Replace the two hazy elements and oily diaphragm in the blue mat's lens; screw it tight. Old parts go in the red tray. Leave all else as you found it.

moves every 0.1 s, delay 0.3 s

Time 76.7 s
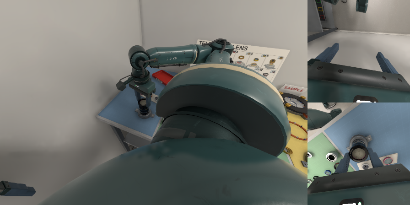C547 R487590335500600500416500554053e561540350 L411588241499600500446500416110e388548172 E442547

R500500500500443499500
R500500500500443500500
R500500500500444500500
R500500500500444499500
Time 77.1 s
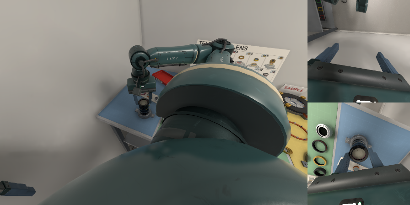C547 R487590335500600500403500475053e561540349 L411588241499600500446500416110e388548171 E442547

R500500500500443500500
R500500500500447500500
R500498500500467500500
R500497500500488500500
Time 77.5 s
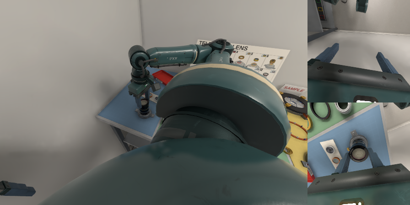C547 R487590335500600500454500411053e561540349 L411588241499600500446500416110e388548171 E442547

R500497500500498500500
hold
hold
hold
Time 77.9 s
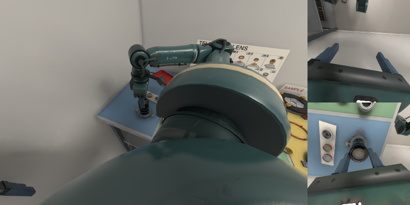C547 R487590335500600500493500400053e561540349 L411588241499600500446500416110e388548171 E442547

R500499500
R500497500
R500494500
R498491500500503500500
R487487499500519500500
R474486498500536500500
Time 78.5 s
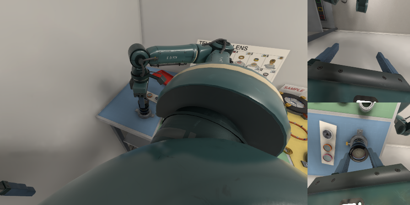C547 R487589335500600500493500400053e561540349 L411588241499600500446500416110e388548171 E442547

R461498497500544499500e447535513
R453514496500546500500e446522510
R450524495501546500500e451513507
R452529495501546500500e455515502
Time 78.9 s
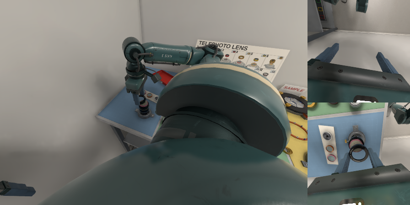C547 R482584334500600500466500406053e553548353 L411588241499600500446500416110e388548172 E442547

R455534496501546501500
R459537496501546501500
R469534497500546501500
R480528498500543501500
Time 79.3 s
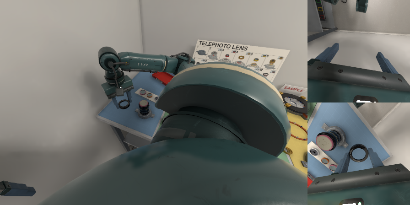C547 R462592332501600500415501448054e530556356 L411588241499600500446500416110e388548171 E442547

R491521500500527501500
R498515500500510501500
R500509500
R500505500
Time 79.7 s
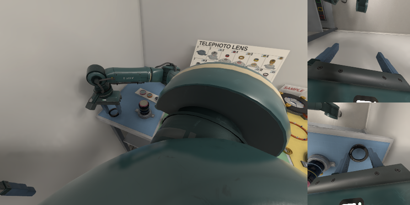C547 R451607328501600500401501510053e521566351 L415589238499600500447500415110e393549168 E442547

R500503500
hold
hold
R500500500
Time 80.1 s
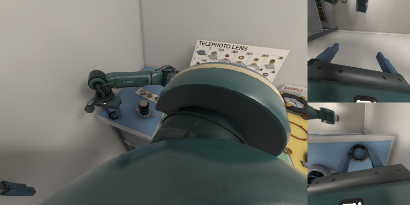C547 R447610331500600500402500521053e519567352 L411588241499600500446500416110e388548171 E442547

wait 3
R500501501500500500510
R500501500500500500509
R501501500
hold
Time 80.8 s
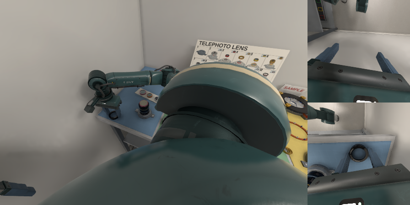C547 R447610331500600500402500520054e519567352 L411588241499600500446500416110e388548171 E442547

hold
R500498500
R500495500
R499491500
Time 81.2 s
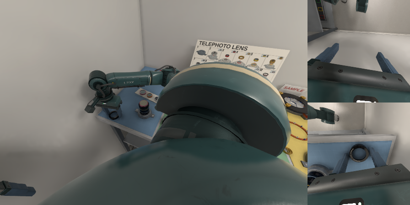C547 R447610331500600500402500520062e519567352 L411588241499600500446500416110e388548171 E442547

R504486500500508500500
R515478501500525499500e511487506
R527471503500540500488e523478509
R537466504500546500500
